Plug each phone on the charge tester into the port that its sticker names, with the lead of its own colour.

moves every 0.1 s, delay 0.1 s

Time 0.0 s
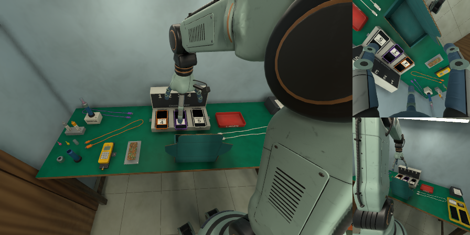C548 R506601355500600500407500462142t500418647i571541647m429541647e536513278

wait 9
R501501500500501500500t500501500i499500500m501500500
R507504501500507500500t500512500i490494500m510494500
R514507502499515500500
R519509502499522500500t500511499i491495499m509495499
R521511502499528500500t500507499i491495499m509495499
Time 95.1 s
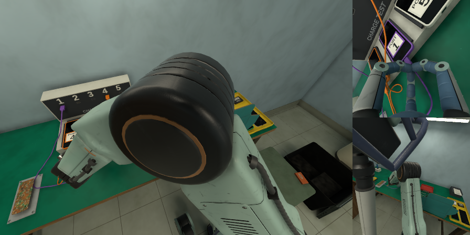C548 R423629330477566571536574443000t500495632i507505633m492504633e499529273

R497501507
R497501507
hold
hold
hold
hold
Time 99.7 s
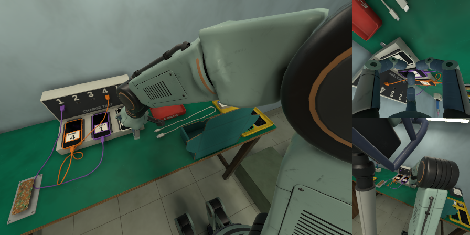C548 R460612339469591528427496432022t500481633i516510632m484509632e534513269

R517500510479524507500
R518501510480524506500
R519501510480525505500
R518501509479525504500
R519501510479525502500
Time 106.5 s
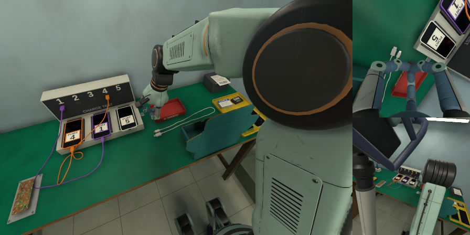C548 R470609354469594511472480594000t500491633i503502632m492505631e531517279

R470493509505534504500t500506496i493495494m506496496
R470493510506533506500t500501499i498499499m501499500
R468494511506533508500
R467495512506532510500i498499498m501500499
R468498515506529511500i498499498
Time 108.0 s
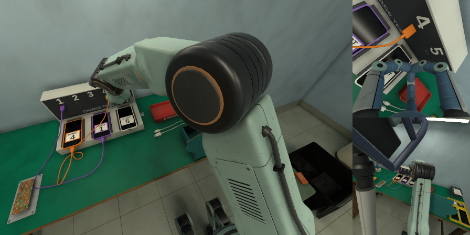C548 R438609374479582554568473568000t500492633i505504633m492504633e512528287

R509501495t500488499i512507499m491505499
R518501490499498499500m491505500
R525501487497490495500t500494500i506503500
R528502486495481492500m498502500
R529502486494475490500
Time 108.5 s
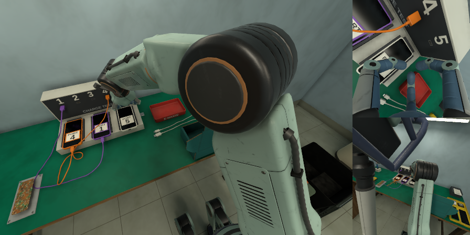C548 R446610370478584549559472576023t500480633i516511632m483509633e519523283

R528501486494471489500t500501500
R526501487494468490500
R524502488494468492500i500499500
R524502489494467494500
R523502489495466495500
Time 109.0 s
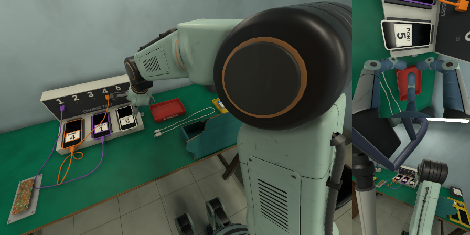C548 R461611361472592525505475597023t500481633i516510632m483510632e527520282

R523502489495466497500
R524503489495466499500
R524505490496467501500
R523508489497467503500
R521513489497469504500
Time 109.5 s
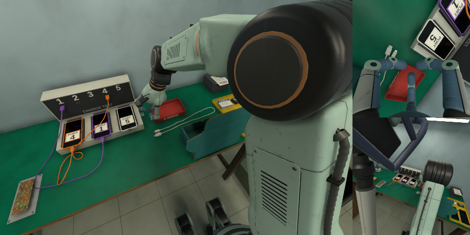C548 R473613354466594498446482582022t500481633i516510632m483510632e530520285

R518517491497474505500
R514522494498479505500
R509524496499484504500
R504523498500491502500
R502519499500497500500
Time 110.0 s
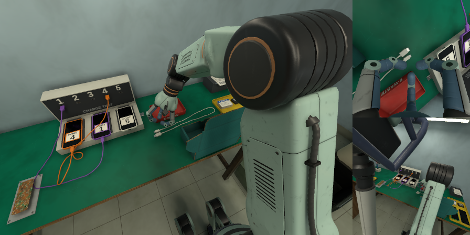C548 R481623350462590480419479555022t500481633i516510632m483510632e530525293

R501510499
R500503500
hold
hold
R501508495
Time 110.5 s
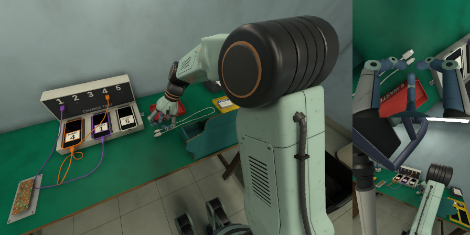C548 R481627350463591480419479554022t500481633i516510632m483510632e530525294

R503517491
R503522491500501500500
R502522493
R501519496
R500513499
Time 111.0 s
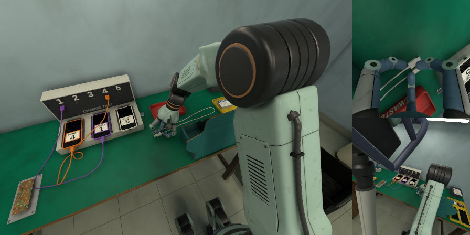C548 R482638346463591480419479555022t500481633i516510632m483510632e529527296

R500507500
Rm500500501
hold
hold
R499502500t500504500i496498500m502498501
Rm503498501
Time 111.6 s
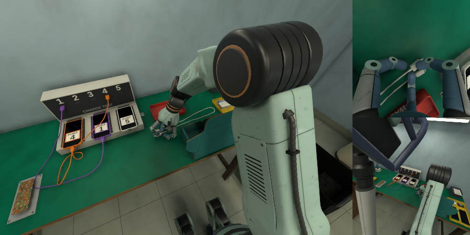C548 R482639346463591480419479555021t500482632i516510632m485510632e528528296

R499502501t500504500i496498500m503498501
R499502501t500504500i496497500m503498501
R499502501i496497500m503498501
R498503500t500504501m499500501
R498503500t500501499i497499498m502499499
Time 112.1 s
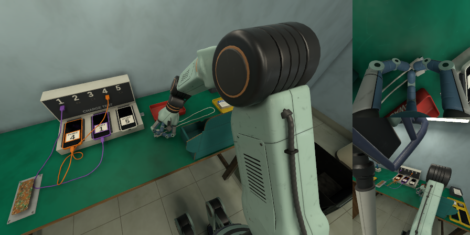C548 R482639347463591481419478555009t500488632i511506632m489507632e528528297

Rt500503498i495498498m504497498
Ri495498498m505497498
R499503500
hold
hold
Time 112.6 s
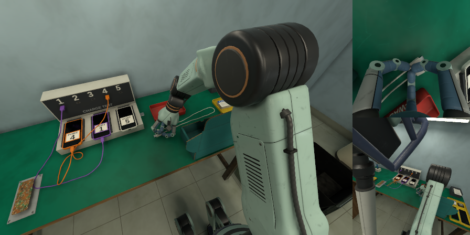C548 R482639347463591481419479555006t500488632i507504630m490506632e528528297

R499499500
R499495500
R500491500
R501490501t500501500i501500501m501499500
R502487502
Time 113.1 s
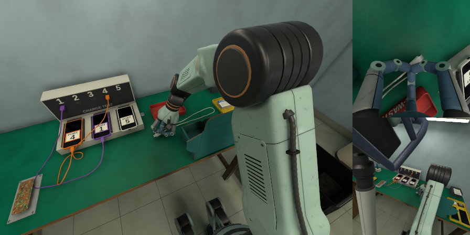C548 R482636348463591480419479555002t500490631i506504630m492505631e529527296

R503485502
R503483502i500500501
R503483501
R502489501i499500500
Rt500501500m502499499
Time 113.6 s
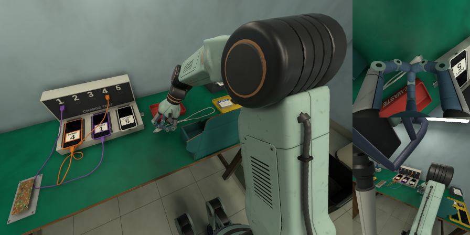C548 R483629348463591480419479555002t500490632i507504631m492505632e531525293

hold
hold
R500493500t500502499i499499499
R500484500t500503499i498498499m503498498
R500477500
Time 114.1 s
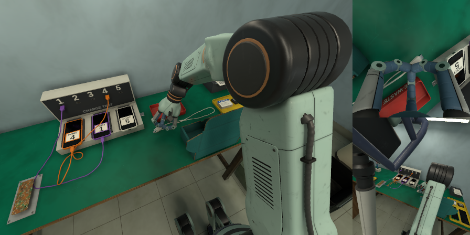C548 R483625348463591480419479555001t500491632i506504631m492505632e531524291

R500474500i497498499m504497498
R499477500t500504498i496498498m505496497
R499483500t500505497i495497497m506496496
R500490501m507496495
Ri495497497
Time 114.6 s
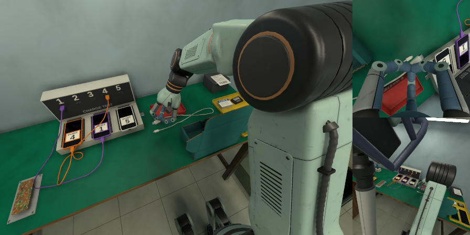C548 R483615348463591480419479555000t500491633i505503631m492505633e533521287

R500500500
hold
R499500500
R493495502500501499500
R485490505500504499500
R478489508501513497500
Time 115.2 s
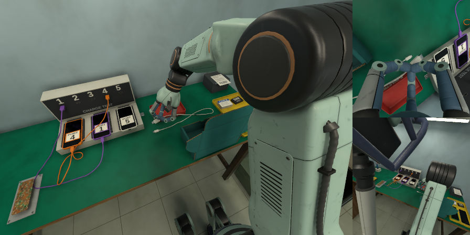C548 R481613349463591481420480556000t500491633i505503631m492505633e532521287

R475491509502521495500
R474492508502527495500
R473492508503531495500
R474493508504533497500
R476494507504534499500t500506496
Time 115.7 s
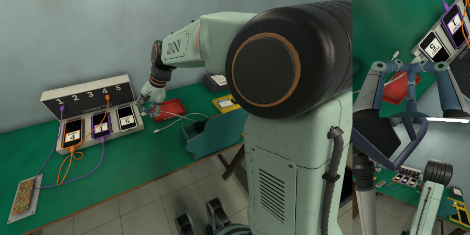C548 R467609354467594500451483585000t500491633i505503631m492505633e529520283

R477494507504534501500i494497496m508495494
R476494507504534502500i493496495m509495493
R477494507505534504500i494496496m508495494
R477495507506533506500i495497496
R476496508506532508500i494497496
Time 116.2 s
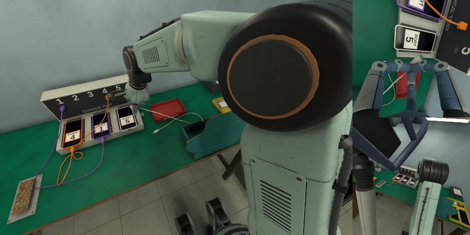C548 R455605359473592528511474596000t500491633i505503631m492505633e525519280

R475498511506531509500t500507495i493496495m509494493
R476500513506529510500t500506496i494496496m508495494
R478503515505525510500i493496495m509494493
R481506518504519509500t500507495i492495494m510494492
R485509519503512506500t500508495
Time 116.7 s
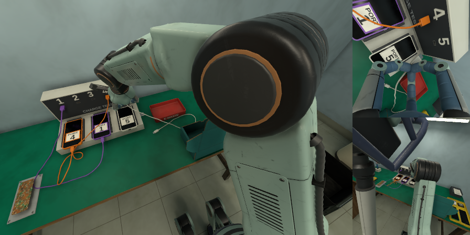C548 R442605367478584549561472574000t500491633i505503631m492505633e516524283

R489510518502507503500t500507495i493496495m509494493
R493509514t500506496
R497506508i495497496m507495494
hold
hold
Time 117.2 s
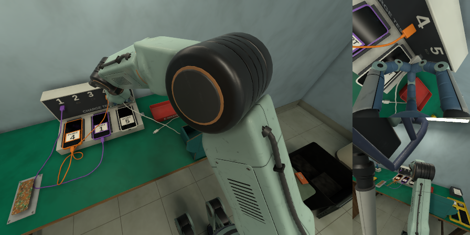C548 R438609374479582553568473568000t500491633i505503631m492505633e512528287

hold
R500499502501501502500
R499499505502503503500
R498499506
R498500506
